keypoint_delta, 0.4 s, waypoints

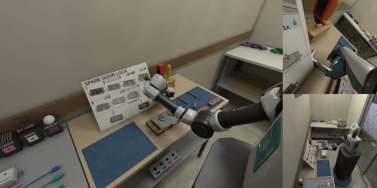R 142 598 713, 0 100 0, 71 0 71, 34, tips 15 22 124, 24 71 125, 7 71 125, -10 40 66, -22 39 59. Base. Camera 1452, -2 61 79, 100 3 0

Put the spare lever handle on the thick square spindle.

R501542500499499499500500498t500500500i500500500m500500500r500500500l500500500 B500500500
